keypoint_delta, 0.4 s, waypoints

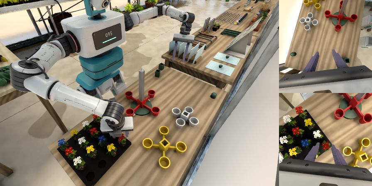R -94 632 360, -2 97 24, 100 0 9, 53. L 274 510 870, -12 94 -32, -94 0 34, 58. Base. Camera 749, 0 69 72, 100 0 0

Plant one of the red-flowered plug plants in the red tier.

R501559502 L500500500 B500500500
